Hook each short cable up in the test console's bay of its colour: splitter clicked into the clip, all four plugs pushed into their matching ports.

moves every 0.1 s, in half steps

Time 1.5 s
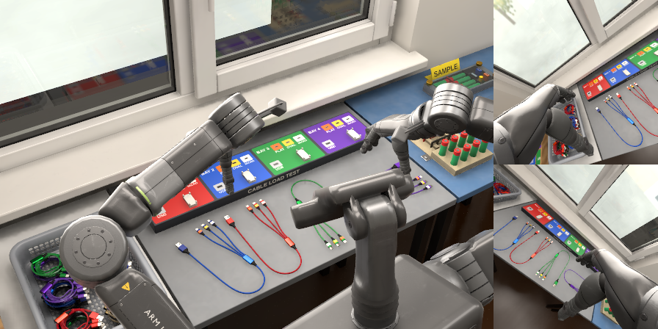C541 R572715501500600500442500581096t515488623i521606624m504606625r487607622l472604602e659681457 L483704482500600500558500419096t515512623i521394624m504394625r487393622l472396602e444676406

R500498498 L500498496
R500490496 L500490496
R501476494502500500500e504488504 L501474494e506480495
R501458494e507470505 L503456494502500502500e511460491
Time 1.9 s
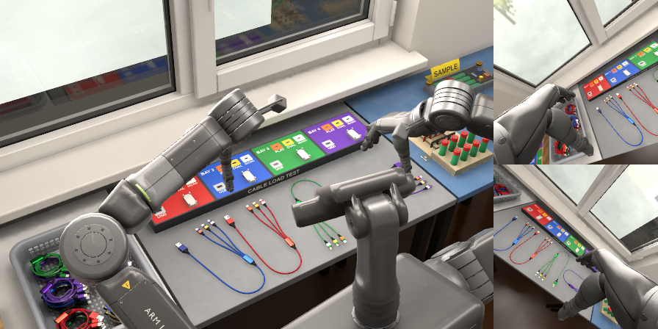C541 R572712501500600501442500581096t515488623i521606624m504606625r487607622l472604602e659681457 L483701482500600500559500419096t515512623i521394624m504394625r487393622l472396602e444675406

R501444494502500502500e506454503 L503442494e515448489
R502442496e502446502 L502442496e515450491
R498444498e500444500 L498446498e513452491
R496452500e500448500 L496454500e511456491
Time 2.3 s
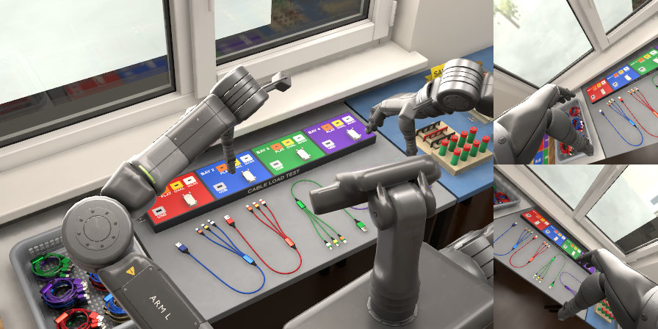C541 R572700500500600501442499581096t515488623i521606624m504606625r487607622l472604602e660669457 L484689482499600501559501419096t515512623i521394624m504394625r487393622l472396602e447663404

R496462500e500454500 L496464500e509460493
R498466500e500456502 L496470500500500498500e507464493
R498478500498500498500e500464504 L496480500e504470496
Re501482506 L496492500
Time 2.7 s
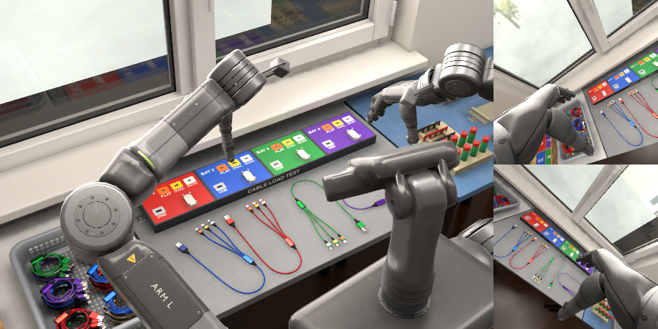C541 R572695501501600500442500581096t515488623i521606624m504606625r487607622l472604602e660660457 L483684482500600500559500419096t515512623i521394624m504394625r487393622l472396602e449656402

hold
L498500498500500500500
R498496498
hold
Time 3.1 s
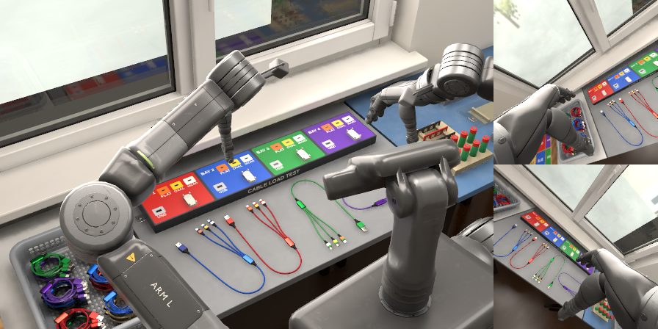C541 R572695501501600500442501581096t515488623i521606624m504606625r487607622l472604602e660659458 L483684482500600500559500419096t515512623i521394624m504394625r487393622l472396602e449656402

hold
Li499500500m500504500
Li498500500m500524497r500516501l500505502
Li496500500m501551480r500544493l502529507
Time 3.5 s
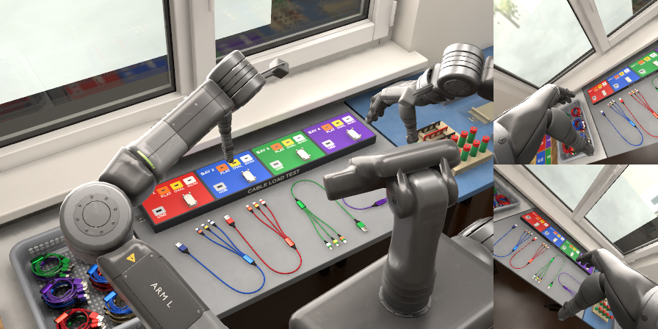C541 R572695501501600500442500581096t515488623i521606624m504606625r487607622l472604602e660659458 L483684482500600500559500419096t515512623i520394624m504409624r487402623l472399604e449656402

L500498498i495500500m502555456r502562465l506558491
Lm502535456r503549448l507559463
Lm501513473r502521456l505534455
Lr501504480l501507468
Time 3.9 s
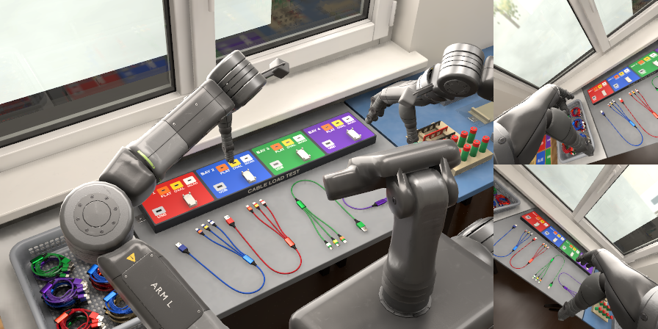C541 R572695501501600500442500581096t515488623i521606624m504606625r487607622l472604602e660659458 L483684482500600500559500419071t515512623i515396624m506456579r490460571l479462568e449656402

Lm500501495l500499487
Lr500500498
Ri499500500m500496500 Lr500500496l500500497
Ri497500500m500476497r500484501l500495502 Lr500500498l500500498
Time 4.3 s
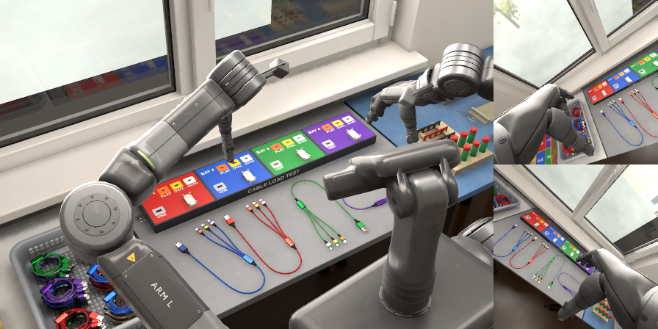C541 R572695501501600500442500581096t515488623i521606624m504604625r487606622l472604602e660659458 L483684482500600500559500419071t515512623i515396624m506456575r490460568l479461560e449656402

Ri496500500m501449480r500456492l502471507 Lr500500498
Ri495500500m502445456r502438465l506442491
Rm502465456r503452448l507441463
Rm501487473r503478457l505466455
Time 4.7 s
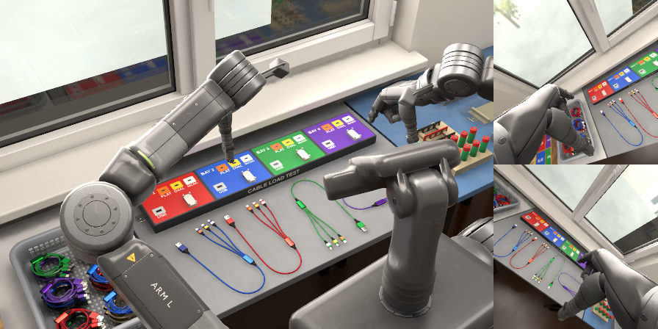C541 R572695501501600500442500581073t515488623i515605624m506545582r490541580l479540583e660659458 L483684482500600500559500419071t515512623i515396624m506456575r490460567l478461560e449656402

Rl501492466
Rm500499495r500500495l500500489
Rr500500496l501500495
Rl500501498 B505497499
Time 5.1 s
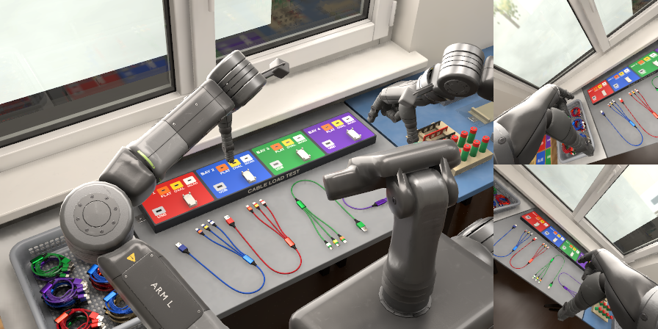C541 R572695501501600500442500581072t515488623i515605624m506544575r490540568l479538561e660659458 L483684482500600500559500419071t515512623i515396624m506456575r490460567l478461560e449656402

Rl500500498 B515491496
Rl500501499 B527483493
B538476490
B546471488
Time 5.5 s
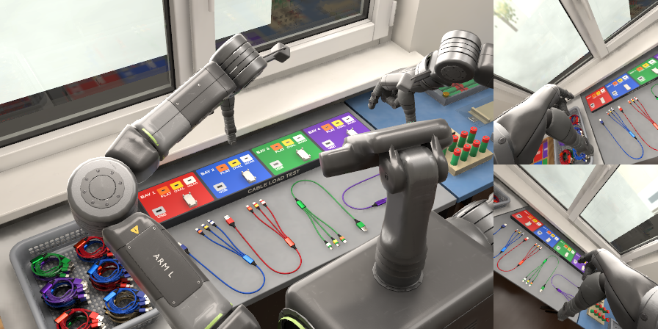C541 R573694515501600500444500583072t515488623i515605624m506544575r490540567l479539560e660659468 L484684498500600501557500418071t515512623i515396624m506456575r490460567l478461560e449656416

B551468487
B551468487
B547470488
B541474489
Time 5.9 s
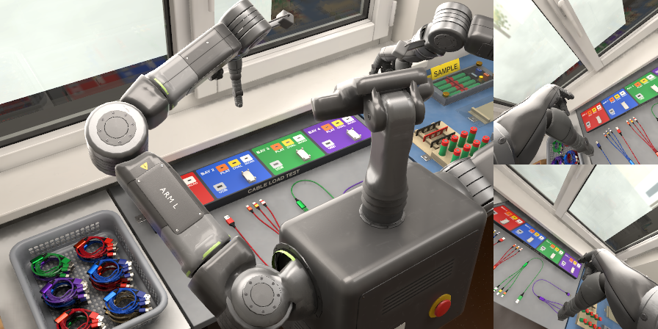C541 R577695539500600499446501584072t515488623i515605624m506544575r490540567l479539560e663659489 L488685525500600500554500416071t515512623i515396624m506456575r490460567l478461560e449655446

B532479491
B522486494
hold
hold
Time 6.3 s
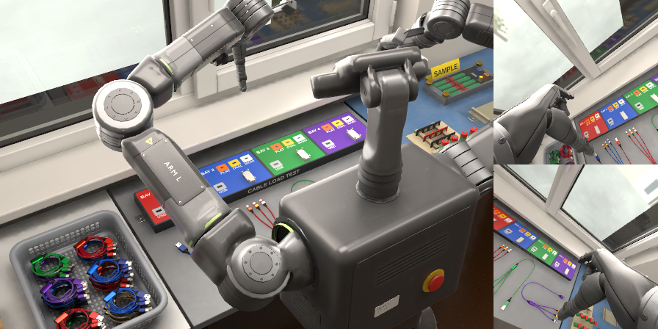C541 R579695550501600499448501585072t515488623i515605624m506544575r490540567l479539560e664659499 L490685538500600500552500415071t515512623i515396624m506456575r490460567l478461560e449655459

hold
hold
hold
hold
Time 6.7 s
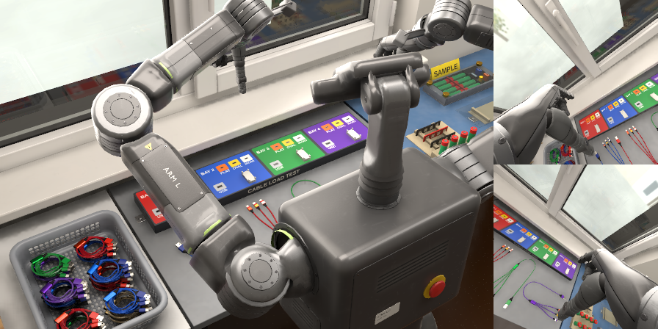C541 R579695548501600500448500585072t515488623i515605624m506544575r490540567l479539560e664659499 L489684536500600500552500415071t515512623i515396624m506456575r490460567l478461560e449656459

hold
hold
hold
hold
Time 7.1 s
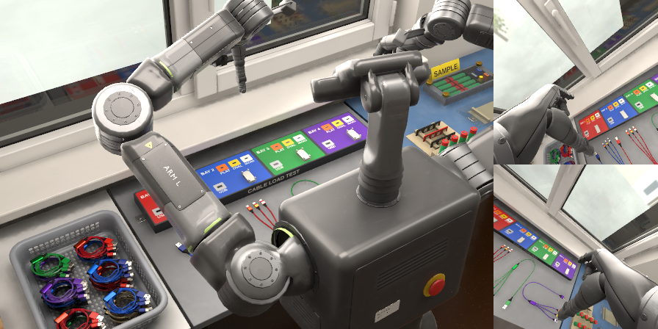C541 R579695549501600500448500585072t515488623i515605624m506544575r490540567l479539560e664659499 L489684537500600500552500415071t515512623i515396624m506456575r490460567l478461560e449656459

hold
hold
hold
hold
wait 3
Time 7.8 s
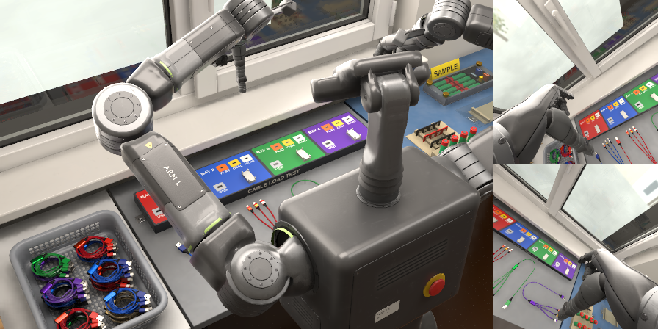C541 R579695549501600500448500585072t515488623i515605624m506544575r490540567l479539560e664659499 L489684537500600500552500415071t515512623i515396624m506456575r490460567l478461560e449655459

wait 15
L500500498500500498500
L506504497499502494500
L516508499501504486500
L526512498500506478500e492510499
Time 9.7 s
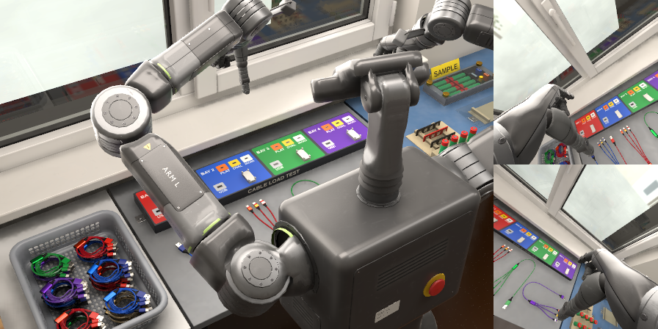C541 R579695549501600500448500585072t515488623i515605624m506544575r490540567l479539560e664659499 L492686537507600500550497414071t515512623i515396624m506456575r490460567l478461560e448657459

L536516495499506470500e490512497
L546516494498508462500e488516497
L555514491498508454500e484528500
L563506488497508444500e480532496
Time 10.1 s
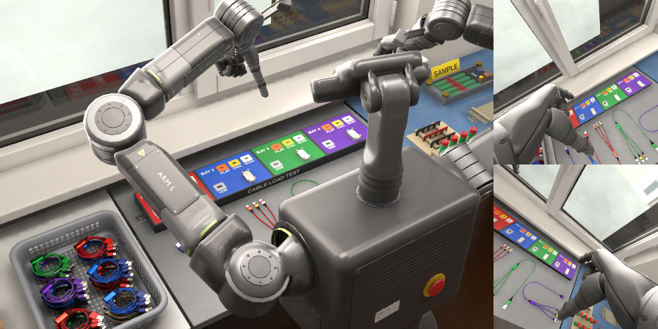C541 R579695549501600500448500585072t515488623i515605624m506544575r490540567l479539560e664659499 L504689535535594497543482411071t515512623i515396624m506456575r490460567l478461560e446660459

L571500483494506436500e477536494
L573486481493504428500e477536492
L574470479493502420500e475540490
L568452478490500413500e473544486
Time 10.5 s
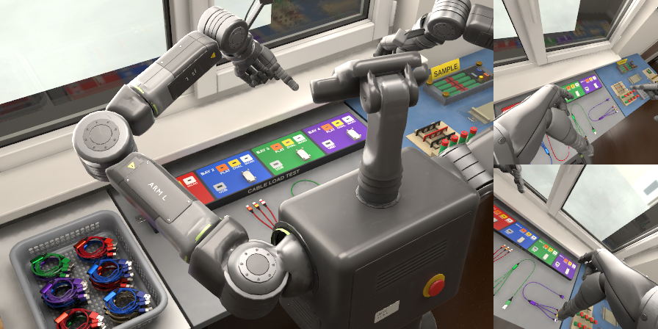C541 R579695549501600500448500585072t515488623i515605624m506544575r490540567l479539560e664660499 L521684532577563491524459412071t515512623i515396624m506456575r490460567l478461560e441668457

L554434477485496407500e472548485
L536418481481490401500e472554483
L515402487476486394500e472556479
L486392495470484390500e474558476
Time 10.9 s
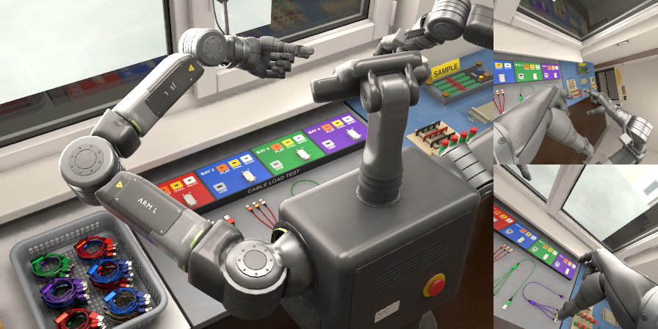C541 R579695549501600500448500585072t515488623i515605624m506544575r490540567l479539560e664659499 L528664529600496494493439421071t515512623i515396624m506456575r490460567l478461560e435678453

L452392506463480389500e475560474
L419396518457476384500e475562468
L390412526451476380500e479562468
L360430533440480373500e481564464
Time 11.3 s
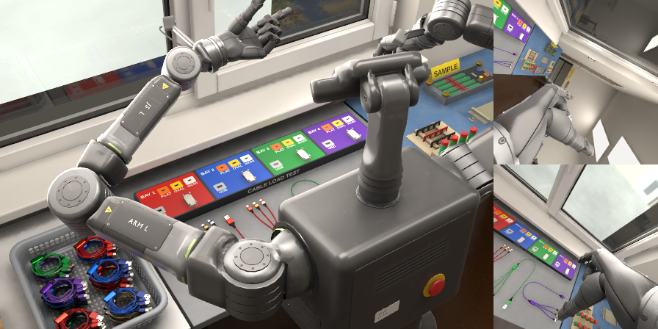C541 R579695549501600500448500585072t515488623i515605624m506544575r490540567l479539560e664660499 L509641534564426523451439438071t515512623i515396624m506456575r490460567l478461560e430690447

L341454535429486364500
L330486532422496355500
L339516523424506354500
L357542515433512360500
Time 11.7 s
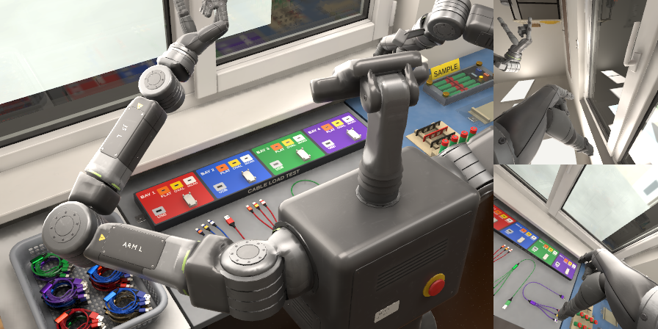C541 R579695549501600500448500585072t515488623i515605624m506544575r490540567l479539560e664660499 L473640543483429568409485461071t515512623i515396624m506456575r490460567l478461560e427703439

L374564506437516361500e499560470
L397580496443516367500e501554468
L415590488448514370500e503550468
L432598480450510374500e505546467
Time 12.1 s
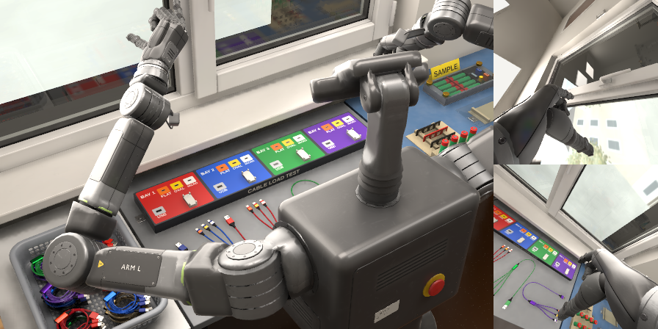C541 R579695549501600500448500585072t515488623i515605624m506544575r490540567l479539560e664659499 L451660543454498589425555463071t515512623i515396624m506456575r490460567l478461560e427714433

L447608475451506380500
L457612468449502388500
L464616461448496396500e496522460
L470616455445488407500e494512460
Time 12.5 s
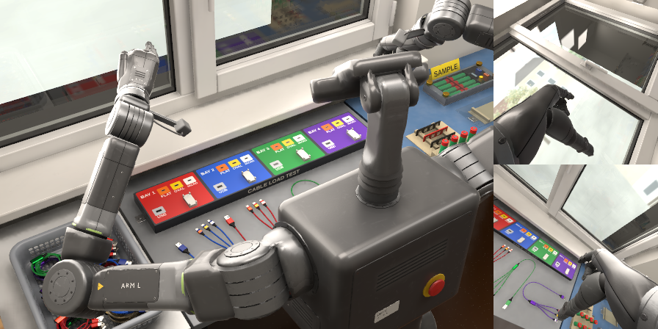C541 R579695549501600500448500585072t515488623i515605624m506544575r490540567l479539560e664660499 L444687536478560577480575437071t515512623i515396624m506456575r490460567l478461560e427721425

L475616448444482417500e494506462
L479606446447478429500e495498464
L480598442448474439500e493494467
L484584441451474448500
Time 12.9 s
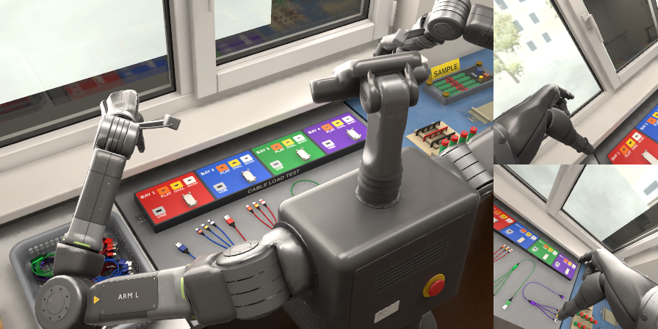C541 R579695549501600500448500585072t515488623i515605624m506544575r490540567l479539560e664659499 L441710523506588548524545414071t515512623i515396624m506456575r490460567l478461560e426722417

L488572441456476458500
L491558445463478465500
L493548450467480471500
L496538458472484477500
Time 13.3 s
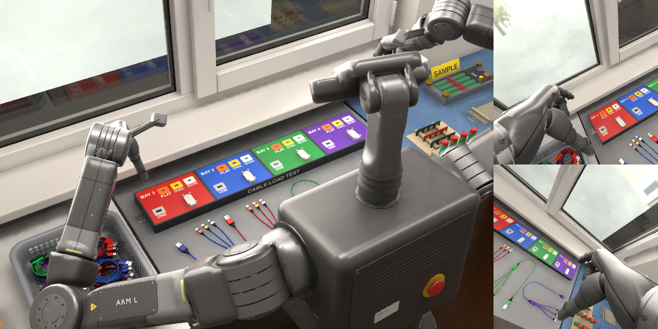C541 R579695549501600500448500585072t515488623i515605624m506544575r490540567l479539560e664660499 L440722511523594526545513412071t515512623i515396624m506456575r490460567l478461560e425721411

L497528466478486482500
L498520474485490487500
L498510482489494493500
L499504492496498496500
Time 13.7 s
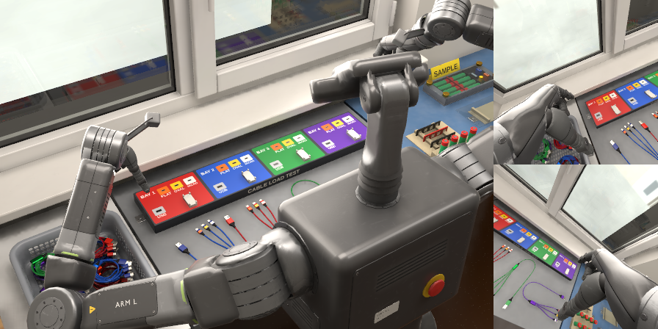C541 R579695549501600500448500585072t515488623i515605624m506544575r490540567l479539560e664660499 L440726506529594518551501414071t515512623i515396624m506456575r490460567l478461560e425721409

hold
hold
hold
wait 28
L492524517502500500500t500496501i500504501
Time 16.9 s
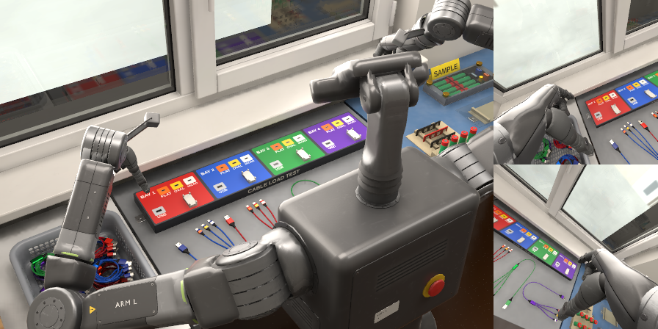C541 R579695549501600500448500585072t515488623i515605624m506544575r490540567l479539560e664660499 L440726506529594518551501414071t515512623i515396624m506456575r490460567l478461560e425721409

L483552538506500499500t500491501i500509501
L475580557510500501500t500489501i500512500
L470592567512500501500t500488500i500507499
L469600573514500501500t500489495
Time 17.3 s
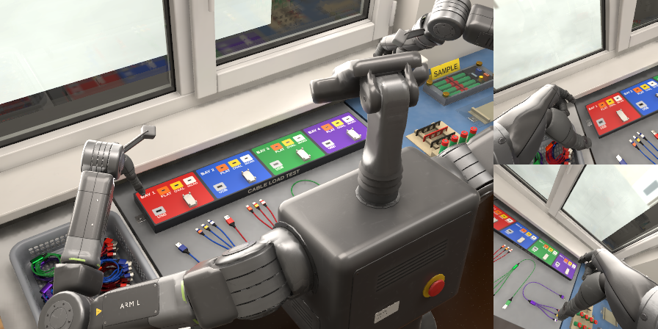C541 R579695549501600500448500585072t515488623i515605624m506544575r490540567l479539560e664660499 L435740517529593523551505414053t515501624i515410626m506456574r490460567l478461560e428728412

L469598573514500503500t500488488i500505490
L474586561512500503500t500488483i500511483
L480566546510500501500t501491487i501511484e518524522
L488536525t501489492i501510490
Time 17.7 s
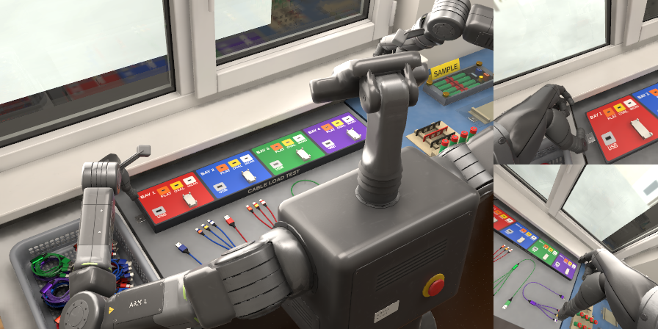C541 R579695549501600500448500585072t515488623i515605624m506544575r490540567l479539560e664660499 L430758530529591530550512414032t516485609i516421611m506456574r490460567l478461560e434736418

Lt501490497i501510497
Lt500494499i500506499
Lt500498500i501505500
Li500504500
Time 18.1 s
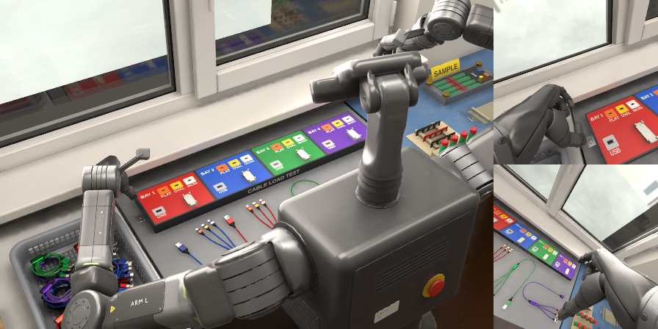C541 R579695549501600500448500585072t515488623i515605624m506544575r490540567l479539560e664660499 L429760531529591531550513415019t517477606i517430608m506456574r490460567l478461560e434736418

hold
Lt500497500i500502500
L498496500t500498500
Lt501494498i501507497m500500499r500500498l500500499
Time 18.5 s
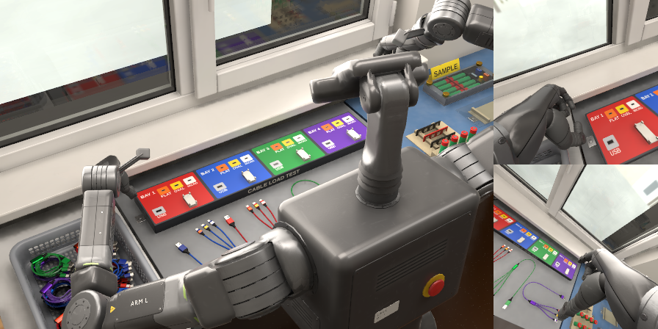C541 R579695549501600500448500585072t515488623i515605624m506544575r490540567l479539560e664660499 L429760531529591531550514415015t517475606i517433608m506456574r490460567l478461560e434736418

Lt500499500i500501500m501500500r500500499l501500500
Lt501496499i501504499m500500499
L500498498t500500501i499497502m500500501l500500501
hold
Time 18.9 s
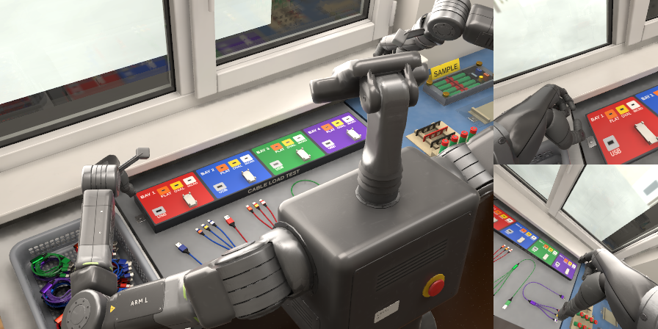C541 R579695549501600500448500585072t515488623i515605624m506544575r490540567l479539560e664660499 L429760531529591531550514415011t517471606i518436607m506457574r490460566l479461560e434736419

Li499497501
R500502500500498500500 Lt500501500
R502510500498496500500
R504520502496494500500
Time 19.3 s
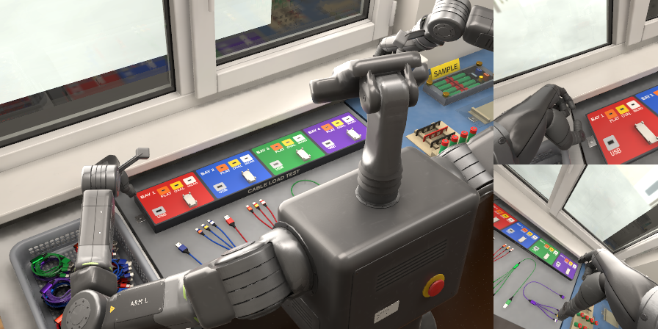C541 R579696549500600499446501584072t515488623i515605624m506544575r490540567l479539560e664661499 L429760531529591531550514415013t517472606i517433608m506457575r490460566l478461560e434736418

R504532502494490501500
R500542502492486501500e508558525
R496550500490480501500e505570532
R490558499490476501500e501578534
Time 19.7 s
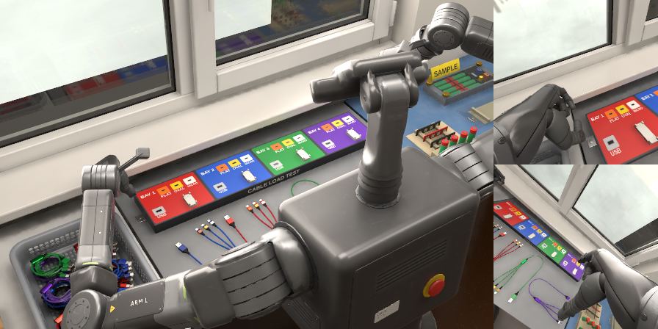C541 R579706549500600493437506577072t515488623i515605624m506544575r490540567l479539560e666672504 L429759531529591531550514415013t517473606i517433608m506457575r490460566l478461560e434736418

R483568492490472501500e495590537
R473572486490468503500e486596542
R460574480490462503500e476600542
R447576473492456503500e464604546
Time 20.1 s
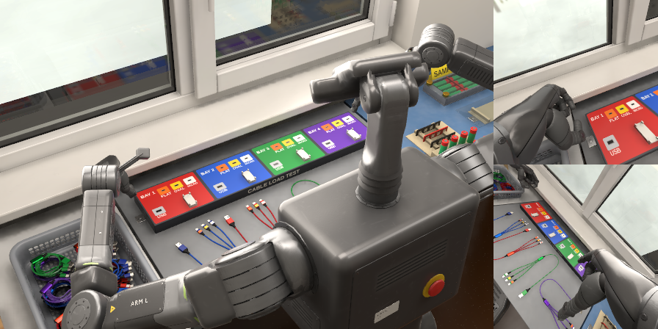C541 R573721546501599486420509559072t515488623i515605624m506544575r490540567l479539560e663691512 L429759531529591531551514415013t517473606i517433608m506457575r490460566l478461560e434736418

R436574464494452503500e450602547
R428570457496448504500e442600544
R421560449498446504500e430592543
R414554440501442506500
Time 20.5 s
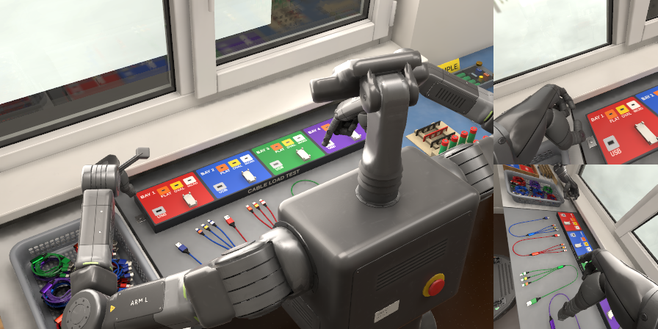C541 R558736537505599484403508524072t515488623i515605624m506544575r490540567l479539560e651712522 L429760531529591531550514415013t517473606i517433608m506457575r490460566l478461560e434736418

R414544436503442508500
R415538432505442508500
R419530429507446507500
R427520430509448507500
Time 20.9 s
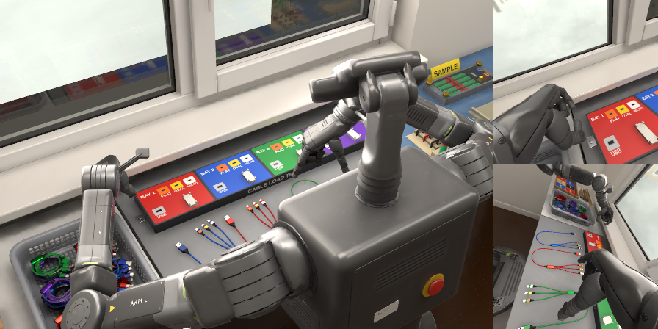C541 R540743523505599490401503484072t515488623i515605624m506544575r490540567l479539560e633727529 L429760531529591531551513415013t517473606i517433608m506457575r490460566l478461560e434736418

R435514432509452509500
R446508439509458509500
R455506444509462507500
R464502455509470507500
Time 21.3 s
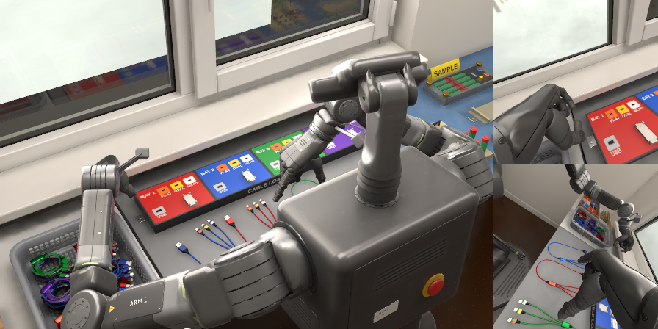C541 R530745513502600497409501458072t515488623i515605624m506544575r490540567l479539560e617733532 L429760531529591531550513415013t517473606i517433608m506457575r490460566l478461560e434736418

R475502466507478505500
R486500477502486504500
R493498487500492502500
hold
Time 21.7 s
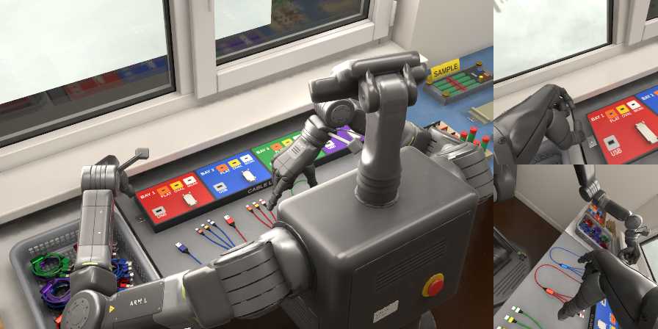C541 R525746508500600500415500447072t515488623i515605624m506544575r490540567l479539560e611735532 L429760531529590531550514415013t517473606i517433608m506457575r490460566l478461560e434736418

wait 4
R504498500
hold
hold
hold
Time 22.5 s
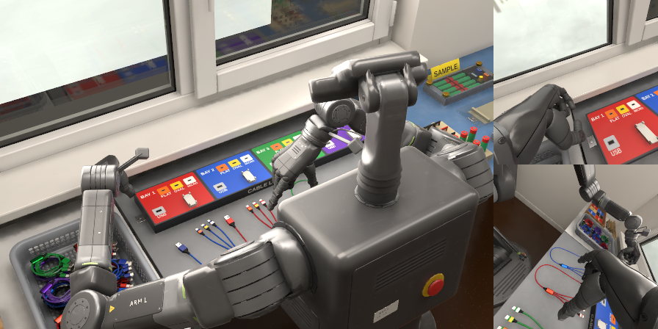C541 R525746508500600500415500447072t515488623i515605624m506544575r490540567l479539560e611735532 L429760531529590531550513415013t517473606i517433608m506457575r490460566l478461560e434736418

R502504498t500505502i500490502
R502510498t500510501i500484500
R502516498t500511501i500484497
R502518500t500511500i500488491
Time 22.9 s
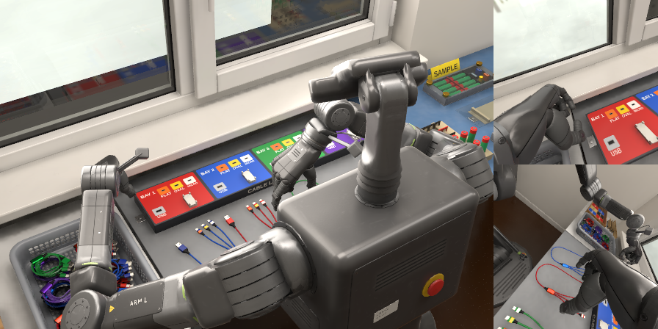C541 R526748508500600500415500447053t515498624i515588623m506544575r490540567l479539560e612735532 L429760531529590531550513415013t517473606i517433608m506457575r490460566l478461560e434736418

R502522500t500510495i501489483
R502524500t500512489i501489487
R502528500502500500500t500512483i501490492
R502532500t500510486i501490498
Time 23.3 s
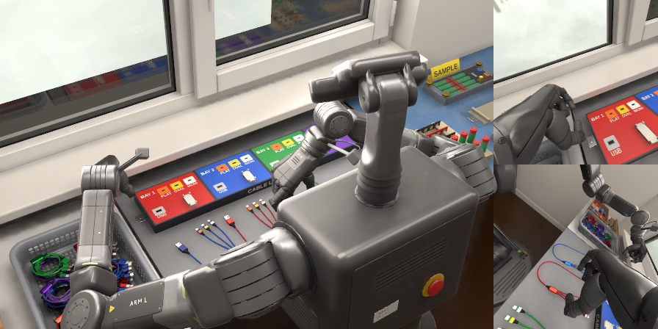C541 R526753508500600500415500447033t516512614i516575608m506544575r490540567l479539560e614737530 L429760531529590531550513415013t517473606i517433608m506457575r490460566l478461560e434736418

R502534498t501511492i501494499
R502536498t501511498i500495500
R500538498t501505499i500497500
R500538500
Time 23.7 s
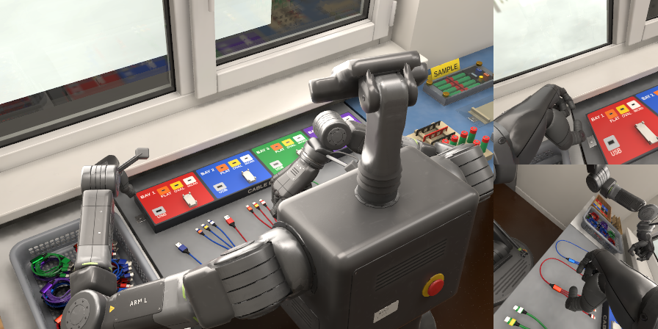C541 R526762508500600500415500447017t517524607i517568608m506544574r490540567l479539560e616740527 L429760531529590531550513415013t517473606i517433608m506457575r490460566l478461560e434736418

R502538498t500499500
R502536498t500502500i500499500
R502534498t500503500
R502532500t500501499i500498499
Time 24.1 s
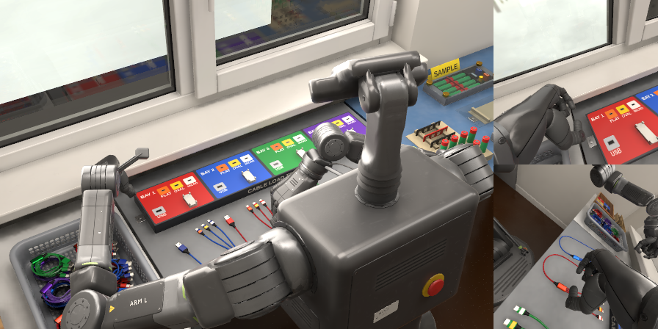C541 R526770508500600500415500447015t517525606i517567608m506544574r490540567l479539560e618743524 L429760531529590531550513415013t517473606i517433608m506457575r490460566l478461560e434736418

R502530500t500505498i501493497m500500498r500501498l500500499
R502526498t500501500i500498500m500500499r500500499l500499500
R502522498t501507498i501494498m500500498r500500498l500500499
R502518500t500500501i499504501m500500501r500500501l500500501
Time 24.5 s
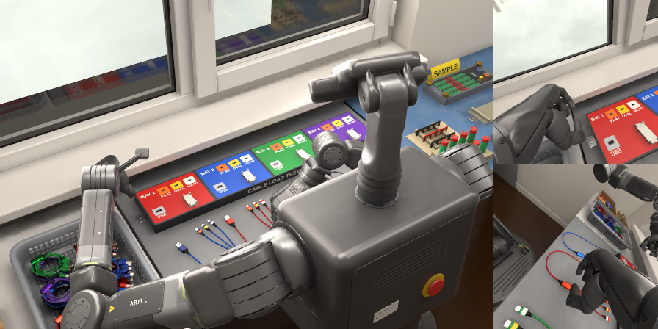C541 R526776508500600500415500447008t517530605i518562606m506543572r491540565l479539559e619744522 L429760531529590531550513415013t517473606i517433608m506457575r490460566l478461560e434736418

R500514500
R502512498m500500502
R502506498
hold
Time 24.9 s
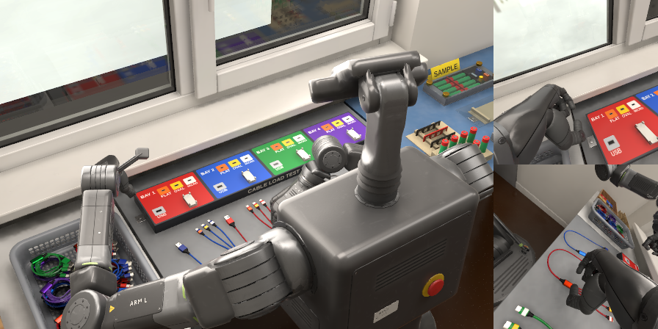C541 R526778508500600500415500447012t517528606i517567607m506543574r490540566l479539560e620745521 L429760531529590531550513415013t517473606i517433608m506457575r490460566l478461560e434736418

hold
R502524500
R504548502500498500500
R506550499
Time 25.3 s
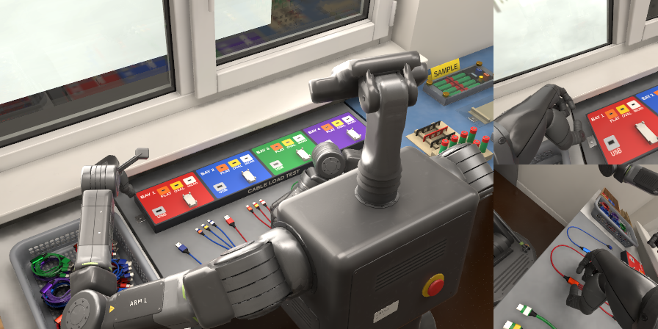C541 R526785508500600500416500446012t517528606i517567607m506543574r490540566l479539560e621746520 L429760531529590531550513415013t517473606i517433608m506457575r490460566l478461560e434736418

R504534500
R502518500
hold
Rt501499501
Ri500500502
hold
